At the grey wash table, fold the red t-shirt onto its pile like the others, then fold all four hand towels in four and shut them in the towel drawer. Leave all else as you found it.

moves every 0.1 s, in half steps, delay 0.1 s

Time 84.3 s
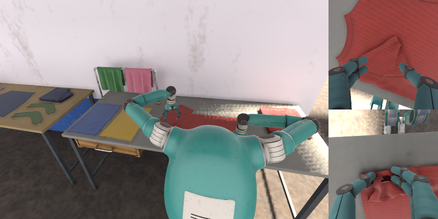C534 R610713450500600500403500524035t500474645i512525647m488525647e678648421 L509695514500600499598500521070t500544646i512457647m488457647e445640475

R509500529t500499500i500501500 L513500540500484500500
R509500529m500501500 L513500540500482500500
R507500531t500499500 L513500540500482500500
R507500531i500501500 L513500540502484500500
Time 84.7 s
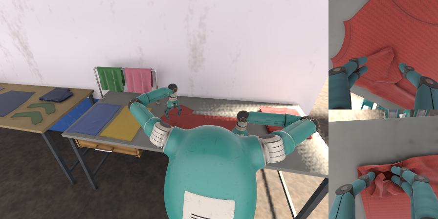C534 R612713456500600499403500524036t500473645i512526647m488526647e677648422 L512695522500600499595500532070t500544646i512457647m488457647e452642479

R509500529t500499500i500501500m500501500 L511502539502484500500
R509500527 L510500535500486500500
R508500525 L509500531500488500500
R508502523e497494507 L509500527502488500500
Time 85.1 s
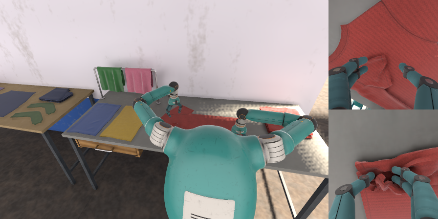C534 R614713463500600500403500524038t500472645i512527647m488527647e676648424 L515695531500600499590500544070t500544646i512457647m488457647e458643482

R505502519t500499500i500501500m500501500 L506500523502490500500
R503500518 L505500519500492500500
R502500514 L503500518500492502500
R504500511 L502502514500494502500
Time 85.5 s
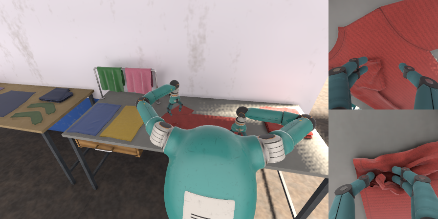C534 R615714467500600500403500524039t500471646i512528647m488528647e675647425 L516695536500600499587500550070t500544646i512457647m488457647e462643484

R504500510 L504500510500496500500
L503500506
R500500502 L501500504
hold
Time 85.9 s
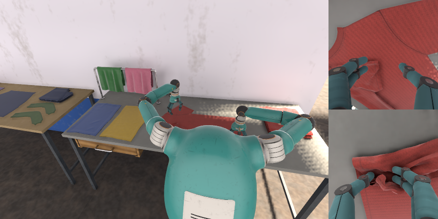C534 R615714468500600500403500524040t500471646i512528647m488528647e675647426 L516695538500600499586501551070t500544646i512457647m488457647e463643485

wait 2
Rt500499500m500501500
R500502498t500498500i500502500m500502500
R499504494
R501504492t500496500i500504500m500504500
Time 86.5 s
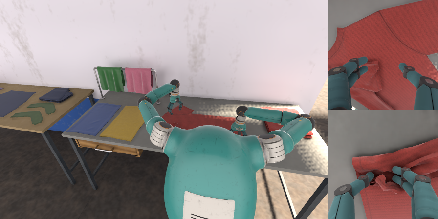C534 R615714468500600500403500524042t500470646i512529647m488529647e675647425 L516695538500600499586500551070t500544646i512457647m488457647e463643485

R500504490i500504500m500504500
R500506486t500497500m500504500
R499504482t500498500m500503500
R497502480t500498500i500502500m500503500
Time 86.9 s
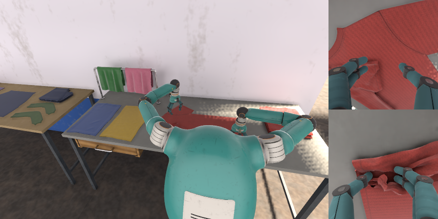C534 R615715465500600500403500524049t500467645i512532647m488533647e676648424 L516695538500600499586500551070t500544646i512457647m488457647e463643485

R497502480t500498500m500503500
R497502480t500498500i500502500m500503500
R498502478t500498500i500502500
R498502476t500498500i500502500m500503500
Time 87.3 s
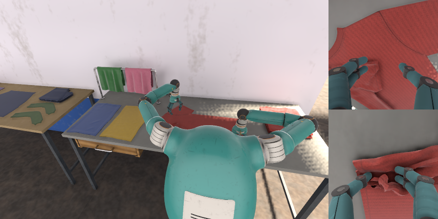C534 R614715460500600500403500524053t500465645i512535647m488535647e677647422 L516695538500600499586500551070t500544646i512457647m488457647e463643485

R496502474t500498500
R496502474t500497500i500502500
R495502472
R495502472
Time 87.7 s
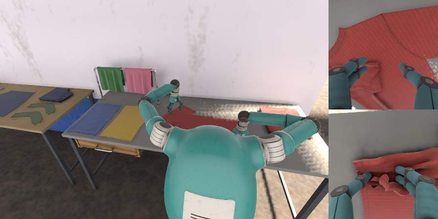C534 R613715455500600500403500524056t500463645i512536646m488536646e679647420 L516695538500600499586500551070t500544646i512457647m488457647e463643485

R496502476
R497502480
R498502486
R498502490
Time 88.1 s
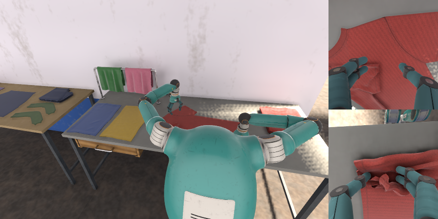C534 R612715450500600500403500524056t500463645i512536646m488536646e679647419 L516695538500600499586500551070t500544646i512457647m488457647e463643485

Ri500499500
hold
Rt500500501m500501500
Rm500500501
R500500500m500500501
R500494500
R500484500t500499500
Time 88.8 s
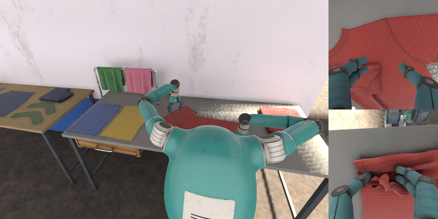C534 R612714450500600500403500524056t500463646i512536646m488536647e679647419 L516695538500600499586500551070t500544646i512457647m488457647e463643485

R500472502m500500499
R501466504
R502464510
R500466514t500500499
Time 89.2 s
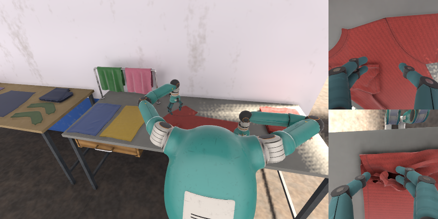C534 R613707451500600500403500524056t500462646i512536646m488536646e679643419 L516695538500600499586500551070t500544646i512457647m488457647e463643485

R500472514
R500480512
hold
hold
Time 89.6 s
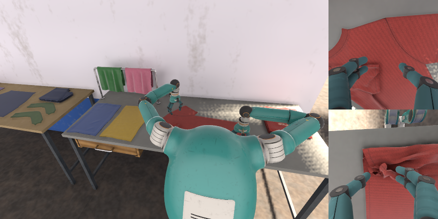C534 R613703453500600500403500524056t500463645i512536646m488536646e679641420 L516695538500600499586500551070t500544646i512457647m488457647e463643485

R500500500
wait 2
Rt500504500i500497500m500497500
R500502498t500503500
R497504496i500498500m500498500
R497506494t500506499i500495499m500495499
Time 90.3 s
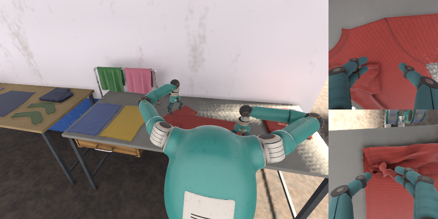C534 R613703453500600500403500524051t500465645i512533647m488534646e679641420 L516695538500600499586500551070t500544646i512457647m488457647e463643485

R497508494t500505500i500495500m500495500
R499512494
R499514496t500504501i500496501m500496501e502500498
R499516496t500504500i500496500m500496500
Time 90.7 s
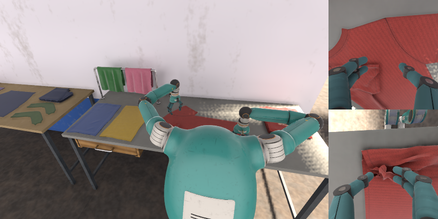C534 R612706452500600500403500524041t500470645i512529647m488529646e679642420 L516695538500600499586500551070t500544646i512457647m488457647e463643485

R499518496t500504500i500495500m500496500
R500522498t500501500i500499500m500499500
R500522500t500504499i500497499m500497499
R500522498t500502500i500498500m500497500
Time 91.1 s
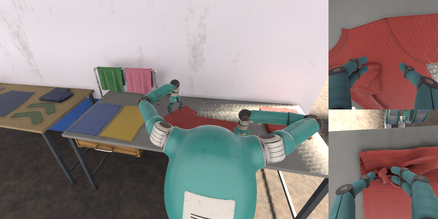C534 R612710451500600500403500524034t500474645i512525646m488526646e679645420 L516695538500600499586500551070t500544646i512457647m488457647e464643485

R500518498t500504499i500497499
R500512500t500508498i500493499m500494499
Rt500501500i500499500m500500501
Rt500503500i500497500m500497500
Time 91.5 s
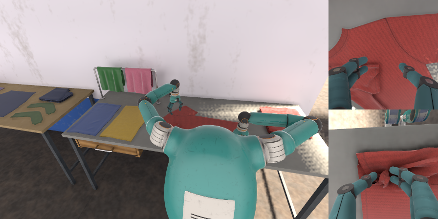C534 R612713451500600500403500524025t500479644i512521646m488522646e679646420 L516695538500600499586500551070t500544646i512457647m488457647e464643485

Rt500504499i500496499m500496499
Rt500503500i500497500m500496499
Rm500498500
Rt500499501i500500501
Rt500502500i500498500m500498500
Rt500507498i500495498m500494498
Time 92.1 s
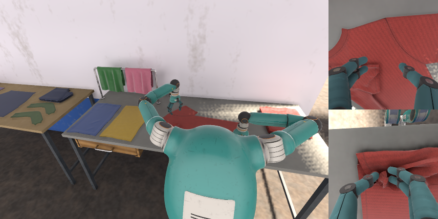C534 R612713451500600500403500524019t500482644i512518646m488519646e679646420 L516695538500600499586500551070t500544646i512457647m488457647e464643485

Rt500511496i500491497m500491497
Rm500492498
Rt500506498i500494499
Rt500504500i500496500m500496500
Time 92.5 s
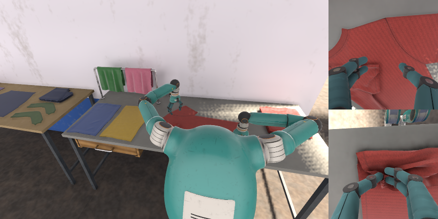C534 R612713451500600500403500524001t500492641i512509643m488511644e679646420 L516695538500600499586500551070t500544646i512457647m488457647e464643485

Rt500503500i500497500m500496500
Rt500503499i500497499m500496499
Rt500504499i500496500m500495499
Ri500497500
Rt500504499m500495499
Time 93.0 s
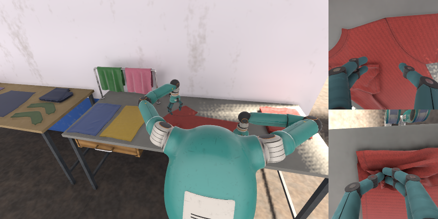C534 R612713451500600500403500524000t500494642i512505643m488509644e679646420 L516695538500600499586500551070t500544646i512457647m488457647e464643485

R500498500t500505498i500497499m500494498
R502492500
R508484499t500506498
R512474498m500493498
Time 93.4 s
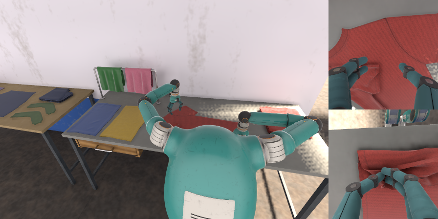C534 R613710451500600500403500524000t500495642i512504643m488509645e679645419 L516695538500600499586500551070t500544646i512457647m488457647e464643485

R516468497
R518470499498500500500
R518474501494500501500i500497499m500492497
R517478505490500504500t500506497
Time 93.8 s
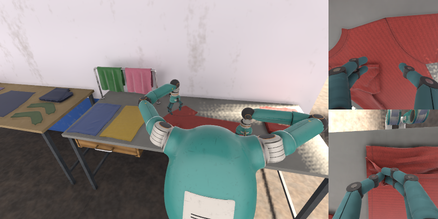C534 R617704451499600497403500524000t500495643i512504644m488509645e681640415 L516695538500600499586500551070t500544646i512457647m488457647e463643485

R520480511487500504500
R520484513486500502500i500497499
R517488513488500502500
R512492510490500502500
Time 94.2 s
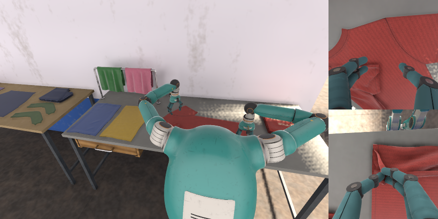C534 R621700453497599487403500524000t500495643i512504644m488509645e681638415 L516695538500600499586500551070t500544646i512457647m488457647e464643485

R507496507
hold
hold
hold
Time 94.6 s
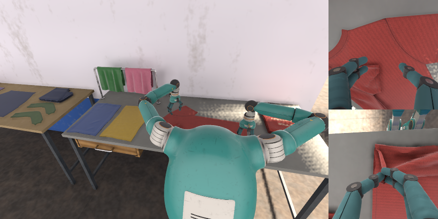C534 R621700454497599486403500524000t500495642i512504644m488509645e681638415 L516695538500600499586500551070t500544646i512457647m488457647e464643485

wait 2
R505504503496500501500
R508508509494500501500
R511514516490500502500
R516518522487500504500
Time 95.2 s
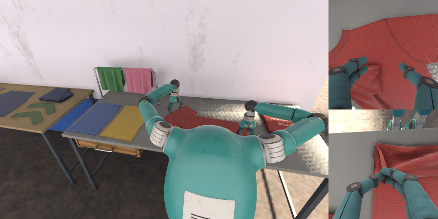C534 R622701455496598483403501524000t500495642i512504644m488509645e680640417 L516695538500600499586500551070t500544646i512457647m488457647e464643485

R516524524485500505500
R516526522484500503500i500497499
R514526520484500503500t500507497
R512526520484500503500
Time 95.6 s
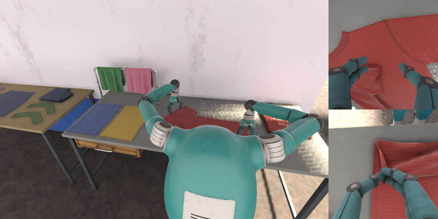C534 R626707460493595471403500524000t500495643i512504644m488508645e678644421 L516695538500600499586500551070t500544646i512457647m488457647e464643485

R509528519485500505500
R509528515487500504500
R506520511490500502500
R505512507494500501500i500496499m500492497
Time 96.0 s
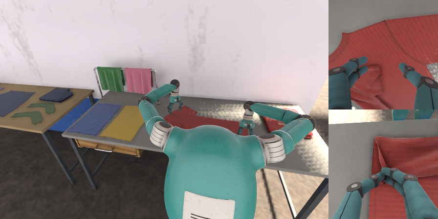C534 R628712463490591460403500524000t500495643i512504644m488508645e675649426 L516695538500600499586500551070t500544646i512457647m488457647e464643485

R503506504
hold
hold
Rt500507497
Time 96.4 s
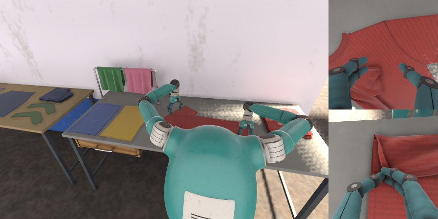C534 R628713464490591459403500524000t500495643i512503644m488508646e674649426 L516695538500600499586500551070t500544646i512457647m488457647e464643485

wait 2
Ri500496498
Rm500491497
hold
Rt500504498i500499499m500494498
Rt500498501i500504501m500499500
Rt500493502i500508502m500503501
Rt500493502i500507502
Rt500493502
Ri500504501m500503500
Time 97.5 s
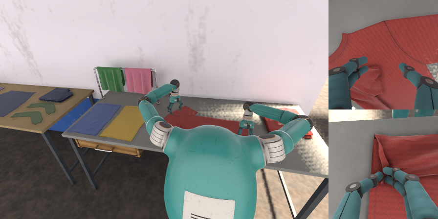C534 R628713464490591459403500524005t500488645i512510646m488510647e674649426 L516695538500600499586500551070t500544646i512457647m488457647e464643485

hold
Rt500497500i500504500m500504500
hold
hold
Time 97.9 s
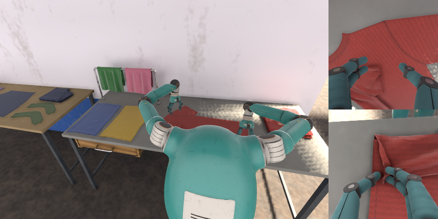C534 R628713464490591459403500524012t500485646i512514646m488514646e674649426 L516695538500600499586500551070t500544646i512457647m488457647e464643485

hold
Rt500497500i500503500m500503500
R500500502
Rt500498500
hold
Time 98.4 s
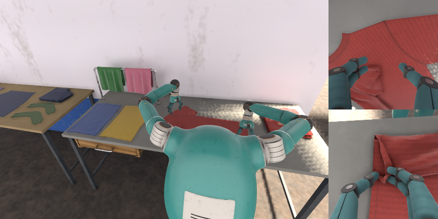C534 R628713464490591459403500524018t500481646i512517646m488517646e674649426 L516695538500600499586500551070t500544646i512457647m488457647e464643485

R500498500t500498500i500503500m500503500
hold
hold
hold
Rt500497500i500502500m500503500
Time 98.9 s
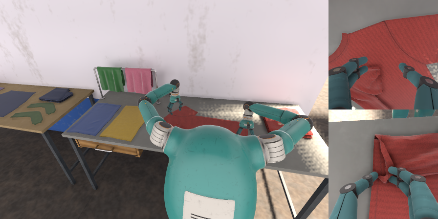C534 R628713464490591459403500524023t500480646i512520646m488519646e674649426 L516695538500600499586500551070t500544646i512457647m488457647e464643485

R500500502i500502500
hold
hold
R500498500t500498500i500503500m500503500
Rt500498500e499492504
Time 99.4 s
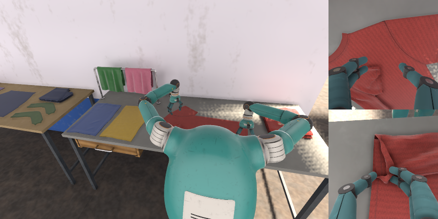C534 R628713464490591459403500524028t500477646i512522646m488522646e674649427 L516695538500600499586500551070t500544646i512457647m488457647e464643485

R500498502m500502500
hold
Rt500497500i500503500m500502500
R500500500500498500500
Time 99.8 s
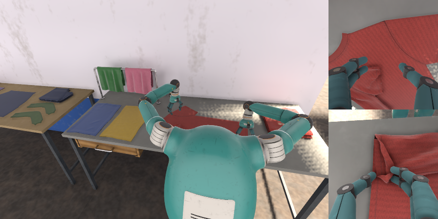C534 R628713465490591459403500524034t500474646i512525646m488525646e674648427 L516695538500600499586500551070t500544646i512457647m488457647e463643485

R500498502502496500500t500496500i500504500m500504500
R501496504506494501500m500503500
R501492506510492500500t500497500i500503500m500504500
R501490508512490500500
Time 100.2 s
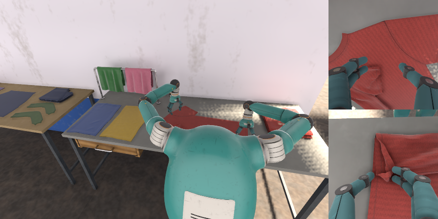C534 R628711466492593464402499519041t500470646i512528647m488529647e675647426 L516695538500600499586500551070t500544646i512457647m488457647e463643485

R502490510513490502500t500497500i500503500m500503500
R504488511511490502500
R504486513510490500500t500496500i500504500m500503500
R502484514510490500500
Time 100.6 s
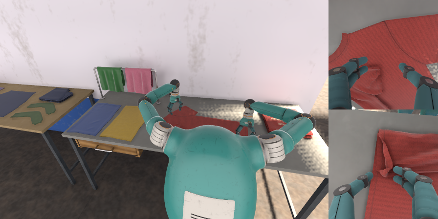C534 R629709468493595470401497512046t500468646i512531647m488531647e676646425 L516695538500600499586500551070t500544646i512457647m488457647e463643485

R502484512510488500500t500497500i500504500m500504500
R502484512513480502500i500502500
R502484512514474502500t500497500i500503500m500503500
R502484514514470500500m500502500
